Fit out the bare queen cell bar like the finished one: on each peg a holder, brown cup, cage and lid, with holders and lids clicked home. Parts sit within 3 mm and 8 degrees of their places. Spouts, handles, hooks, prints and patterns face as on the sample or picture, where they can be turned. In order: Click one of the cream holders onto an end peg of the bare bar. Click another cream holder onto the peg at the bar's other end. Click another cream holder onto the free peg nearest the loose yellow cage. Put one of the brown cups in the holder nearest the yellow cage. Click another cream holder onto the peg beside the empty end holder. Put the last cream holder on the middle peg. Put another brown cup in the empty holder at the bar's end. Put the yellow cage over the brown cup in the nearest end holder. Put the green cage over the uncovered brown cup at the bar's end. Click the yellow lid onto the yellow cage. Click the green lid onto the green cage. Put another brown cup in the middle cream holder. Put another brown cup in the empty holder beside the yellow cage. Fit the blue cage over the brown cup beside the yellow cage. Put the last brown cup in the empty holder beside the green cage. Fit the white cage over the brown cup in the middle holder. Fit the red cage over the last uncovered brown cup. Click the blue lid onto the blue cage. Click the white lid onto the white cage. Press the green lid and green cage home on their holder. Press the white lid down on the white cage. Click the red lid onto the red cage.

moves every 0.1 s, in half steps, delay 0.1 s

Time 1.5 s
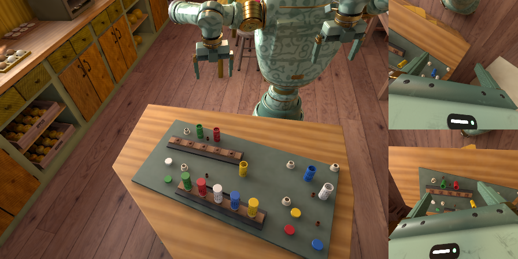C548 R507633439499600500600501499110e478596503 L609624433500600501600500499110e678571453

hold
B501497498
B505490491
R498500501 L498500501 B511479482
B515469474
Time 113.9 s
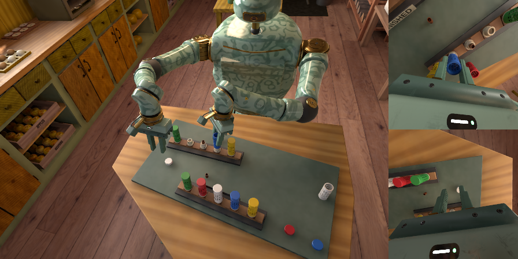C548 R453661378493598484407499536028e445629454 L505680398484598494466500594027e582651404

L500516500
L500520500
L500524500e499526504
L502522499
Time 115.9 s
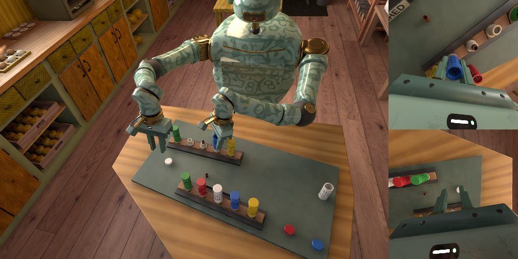C548 R453660378493598484407499536028e445629454 L505686399483598494466500594027e582656405

L502502499
L501498502500500500512
hold
hold
hold
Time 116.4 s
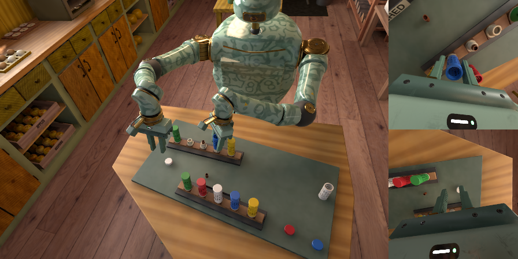C548 R453661378493598484407499536028e445629454 L505686399483598494466500594039e582656405

L500496500
L500478500
L501458502
L501442504
L501440502
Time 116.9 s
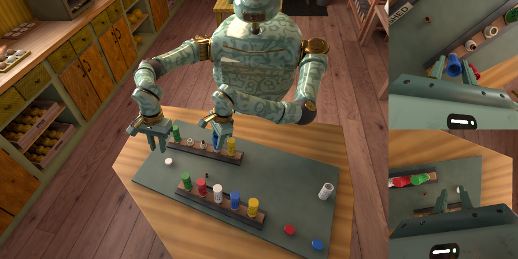C548 R453660378493598484407499536028e445629454 L505680399483598494466500594039e582650404

L495450497
L489464497
L491480499
hold
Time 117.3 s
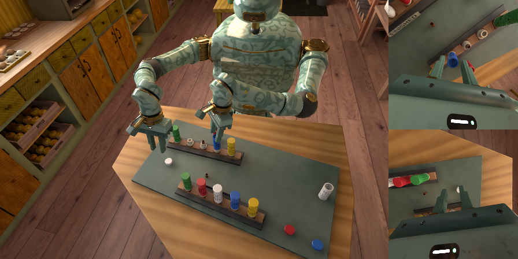C548 R453661378493598484407499536028e445629454 L504670398483598494466500594039e579643405

hold
L501500502500500500475
hold
hold
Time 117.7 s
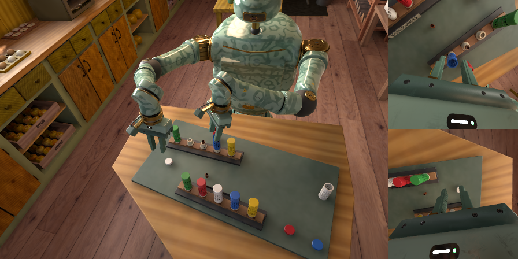C548 R453661378493598484407499536028e445629454 L504670398483598494466500594024e579643405

hold
hold
L500506500
L500512500
L501514502
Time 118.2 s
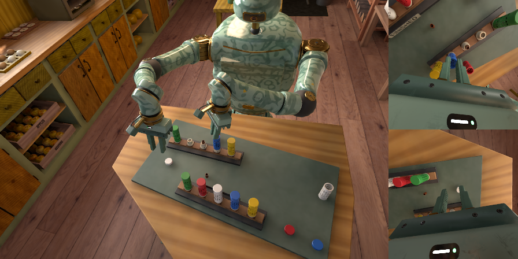C548 R453661378493598484407499536028e445629454 L503672398483598494466500594014e579644405

L501512502
L501516502
L500520500
L500522500
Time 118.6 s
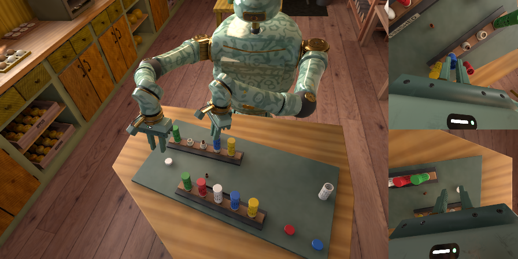C548 R453660378493598484407499536028e445629454 L503672398483598494466500594014e580645405

L502524499
hold
hold
hold
L499522498
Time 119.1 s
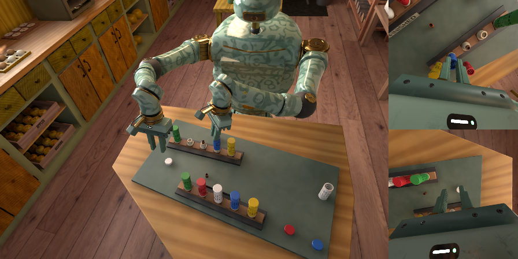C548 R453660378493598484407499536028e445629454 L504673398483598494466500594014e580646405

L499526498
L499528498
L499528498
hold
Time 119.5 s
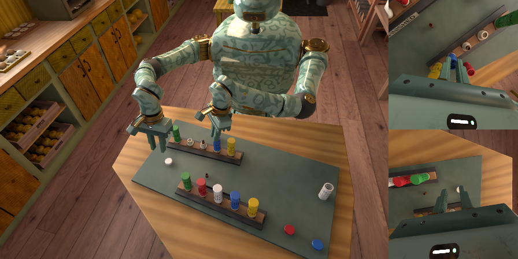C548 R453660378493598484407499536028e445629454 L503674398483598494466500594014e580647405

hold
hold
L502524499
L500528500
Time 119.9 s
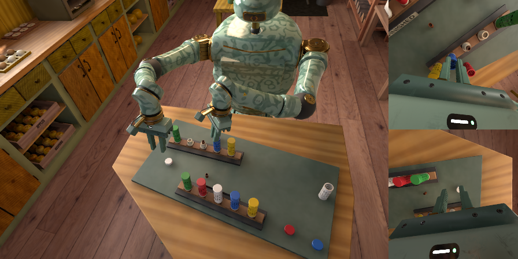C548 R454660378493598484407499536028e445629454 L503675398483598494466500594014e580647405

L499530498
L499528498
hold
hold
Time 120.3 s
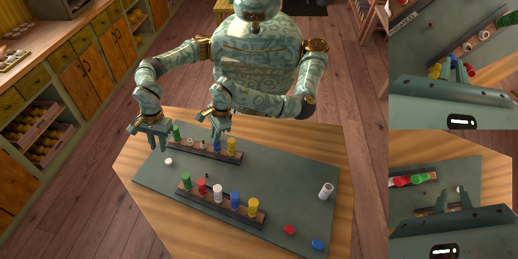C548 R454660378493598484407499536028e445629454 L503675398483598494466500594014e580648405

L500510500
L502496499502500499515
L500492500500500500500
hold
hold
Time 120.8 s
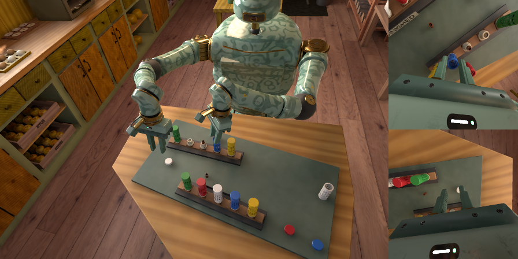C548 R453661378493598484407499536028e445629454 L503675398483598494466500594029e580647405

R503500501 L503498501
R511504501 L504490499
R523506501 L510480497498498501500
R543510497e509496495 L524472488498494501500
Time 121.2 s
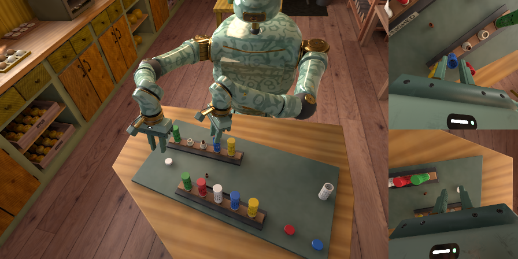C548 R455661378493598484407499536028e445629454 L504673398483598494466500594029e581645404

R563516493 L543470476500490500515
R580520488 L566474463500486500500
R590528485 L584484453500482500500e573496477
R592534486 L594492446502480499500
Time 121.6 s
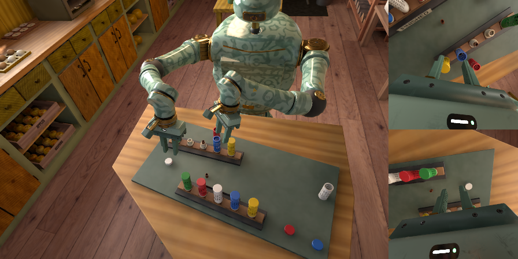C548 R469665376493598484407499536028e451629450 L515668392483598492458501591044e592642400

R590540487 L596496445502480499500
R582548489 L598500444500478500500
R572558490 L598506444499478498500
R550572493 L598512444501478497500
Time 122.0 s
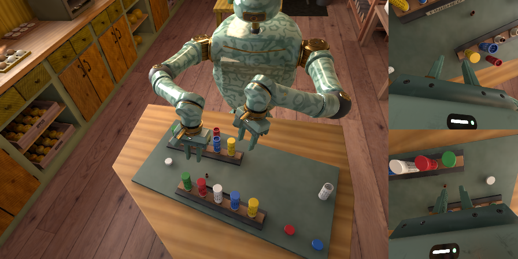C548 R487674373493598484407499536028e459634444 L535667379484598489444500583044e610643398

R530580497 L596514445502478499500
R515570500 L596516445502478499500
R504550501 L596516445499480498500
R501526502 L598518444499478498500e558522511
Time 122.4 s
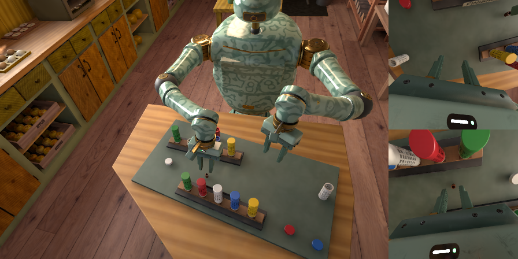C548 R493690372493598484406499535028e460643443 L556670367487598488432499573044e626645399

L598518444499478498500
L598520444501478497500
L595520448500480500500
L586522452500482500500
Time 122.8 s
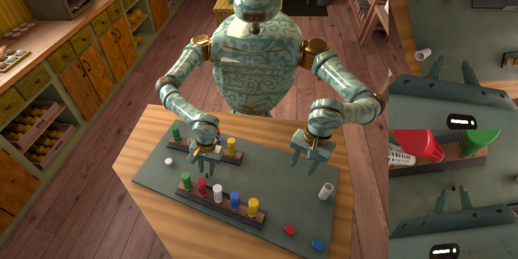C548 R493692372493598484406499535028e460643443 L576675355490599487421500561044e637649402

R500500500 L575522458499484498500
L553518469499488498500
L532516482499492498500
L515508493
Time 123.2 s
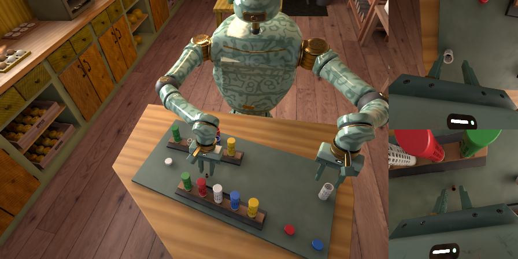C548 R493692371493598484406499535028e460643443 L590679347491599486415500553044e641652404

L504502501500498500500
hold
hold
hold
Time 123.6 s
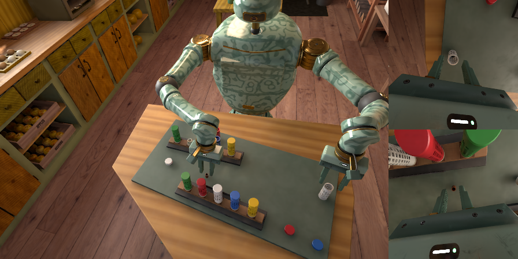C548 R493692372493598484406499535028e460643443 L592680347492599486414500552044e641652404

hold
L498498501
hold
L499498503
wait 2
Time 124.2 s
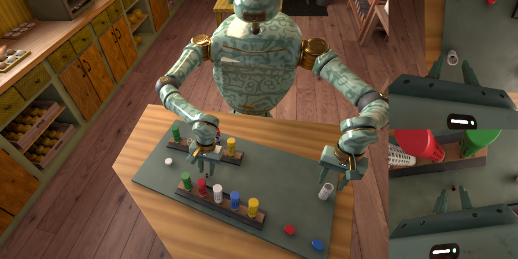C548 R493692372493598484406499535028e460643442 L591680347492599486414500552044e641652404

hold
R499506503
R499512503
R499516503
R501516502
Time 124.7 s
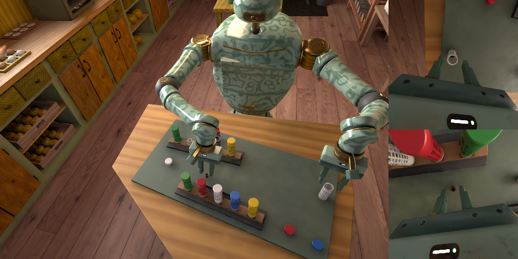C548 R493694372493598484406499535028e460645443 L591680347492599486414500552044e641652404

R501514502
R500510500
R500504500
hold
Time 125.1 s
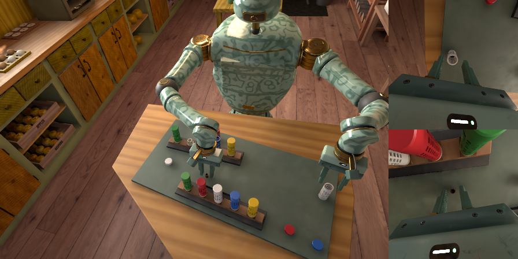C548 R493697372493598484406499535028e460646443 L591680347492599486414500552044e641652404

hold
R501498502500500500480
hold
hold
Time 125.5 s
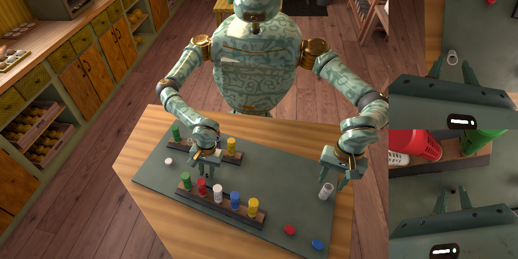C548 R493697372493598484406499535010e460646443 L591680347492599486414500552044e641652404

hold
R498486507
R494466514500500500497
R487452531e469464516
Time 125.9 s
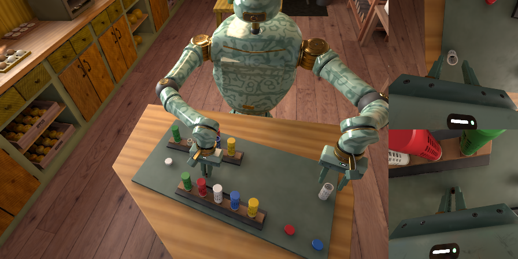C548 R493695372493598484406499535010e458644443 L591680347492599486414500552044e641652404

R478446551
R473448567
R466454580
R464464587
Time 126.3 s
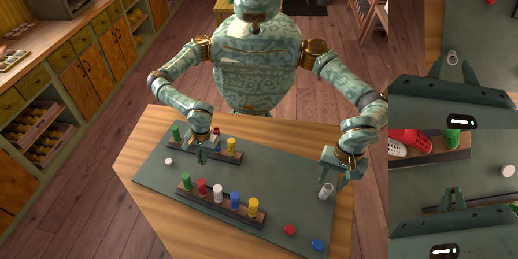C548 R488684384493598483406500535010e446637452 L591680347492599486414500552044e641652404

R463472591
R464484587
R467498577
R475508560
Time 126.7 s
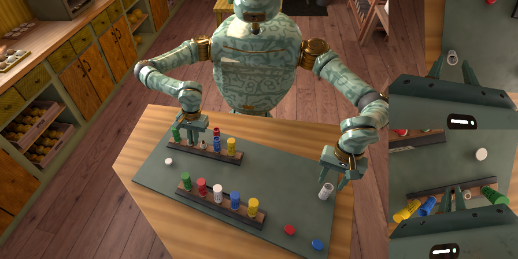C548 R480679401493598483406500535010e434634465 L591680347492599486414500552044e641652404

R485516540
R492516521
R497508509
hold
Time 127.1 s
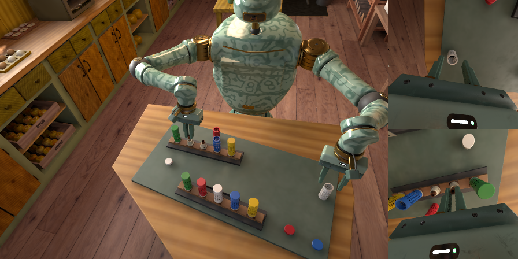C548 R477682409493598483406500535010e431636469 L591680347492599486414500552044e641652404

hold
hold
R500506500 L500506500
R500514500 L502516499
R501516502 L502524499
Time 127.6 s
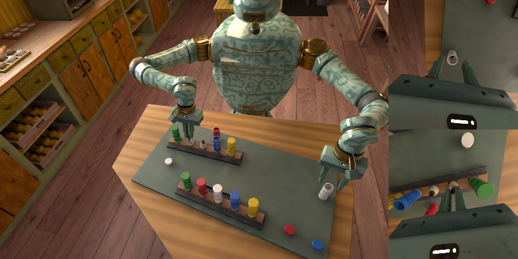C548 R477682409493598483406500535010e431636469 L591680347492599486414500552044e641652404

R501514502 L501526502
R501518502 L501524502
R500522500 L501522502
R500520500 L500516500
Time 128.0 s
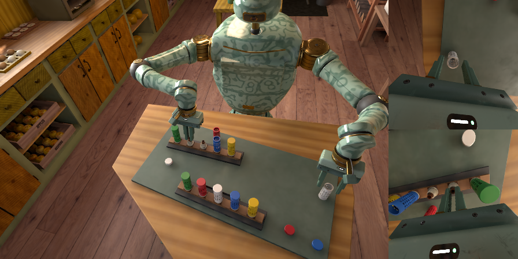C548 R477687409493598483406500535010e431639469 L591686347492599486414500552044e642656405

R500520500 L500510500
R500522500 L497506499
R498518501
R498510501
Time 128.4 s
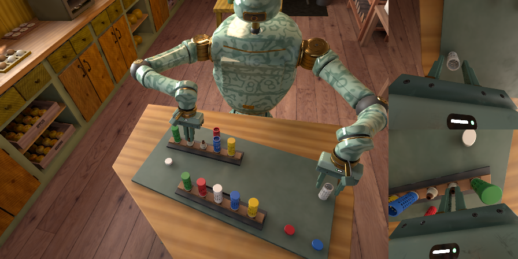C548 R477687409493598482406500535010e431639469 L591688347491599486414500552044e642657405

R500502500
R500500500
hold
hold
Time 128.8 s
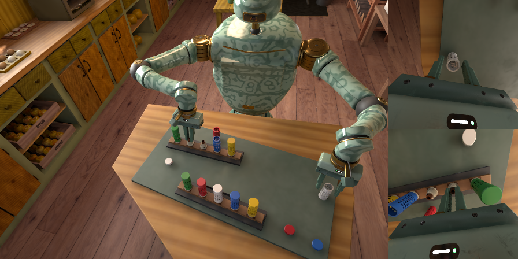C548 R477687409493598484406500535010e431639469 L591689347492599486414500552044e642657405

hold
R501498502
hold
R501496502
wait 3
R501500502 L501498502498500501482
R501500502500500500515
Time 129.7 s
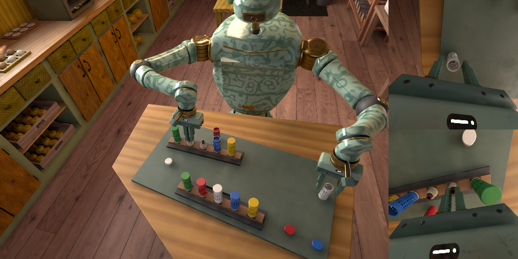C548 R477687409493598483406500535010e431638469 L591689347492599486414500552044e642657405

L501500502500500500500
L500500500500500500497
hold
R500496500 L501498502
R500480500 L499486503502500499496
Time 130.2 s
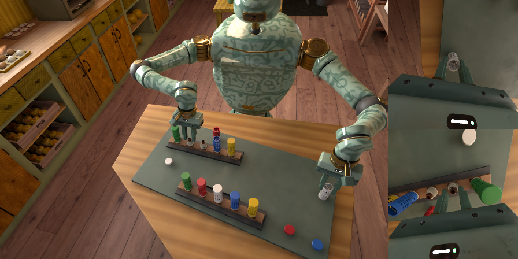C548 R477687409493598484406500535025e431639469 L591688347491599485414500552027e642657405

R501460502 L493470504502502499509
R501446502 L475456514500504500500
R499440503500500500519 L458450526500508500500
R499440509500496500500 L437450539500512500500
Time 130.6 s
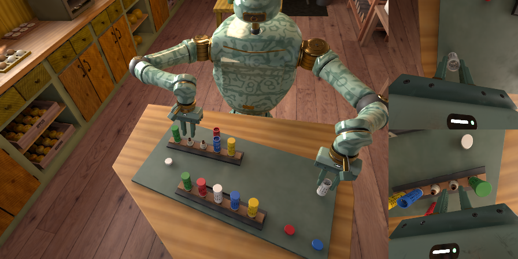C548 R477676409493598483407500535031e431632469 L586680349491599486416500554027e640652404

R495446518500492500500 L421452548500514500500
R489454533500484500500 L410456553500516500500
R486460548500476500500 L406458554500518500500
R483466560500470500500 L406462554500518500500
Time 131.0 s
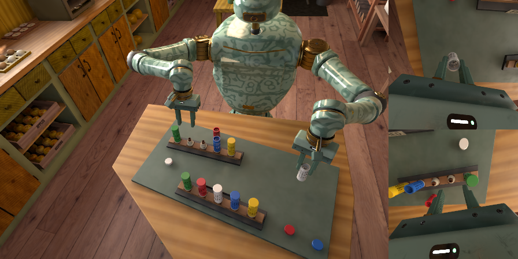C548 R475666415495598483403500525044e429628475 L568671360490599487423500564027e631645400

R482470569500466500500 L406462556500518500500
R478478572503466501500 L408464556501518502500
R478482572503466501500 L406466556501518502500
R482488564500468500500 L408470554502518499500e424478497
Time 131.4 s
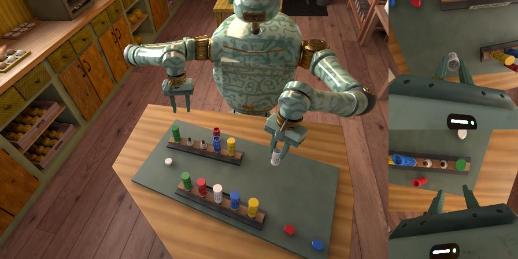C548 R471661430499598482400499500044e423628488 L548664371488599489432500573027e618638398

R486494557500472500500 L406470554500518500500
R490498541502480499500 L406474554501518502500
R493498525502488499500 L408478554501518502500
R497500511 L408482554501518502500
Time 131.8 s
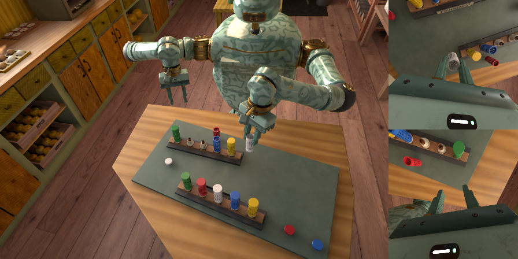C548 R469660438502598482401499485044e421630496 L531659381487599491441500581027e605635399

R499500504500498500500 L408488556498518501500
L406496556498518501500
L408504554501518502500
L410514553501516502500
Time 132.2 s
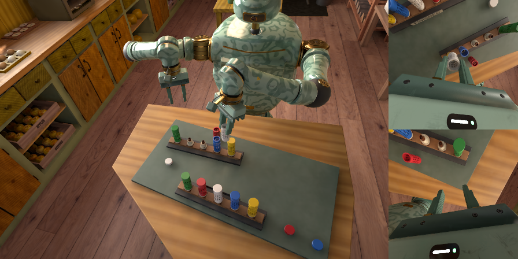C548 R469660439502598482401499484044e420630498 L508657394486599493454500589027e582632405

L415524549499516503500
L429540541498514501500
L449552531500510500500
L472556517501506502500
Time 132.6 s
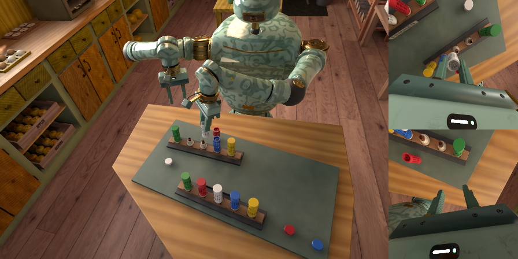C548 R468660439502598482401499484044e420630498 L493665403486599494463500593027e568637411

L489546505
L499526503
L501508502
hold
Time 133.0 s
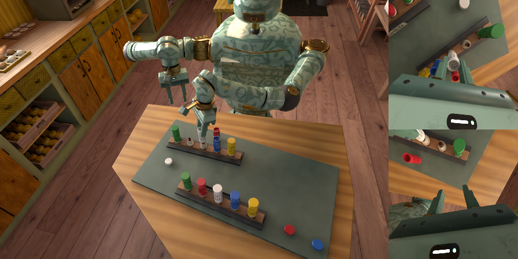C548 R469660439502598482401499484044e420630498 L491672404484599494464500593027e568642411

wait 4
L502498499
hold
hold
hold
L501508504
L503516503
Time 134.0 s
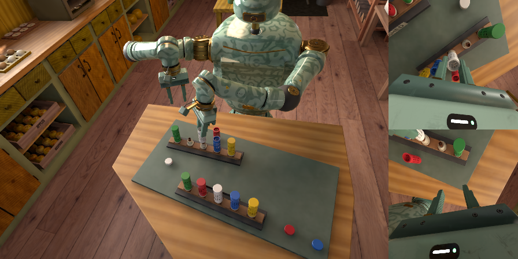C548 R469660439502598482401499484044e420630498 L491672404485599494464500593027e568642411

L503520503
L501518502
L500518500
L500516500
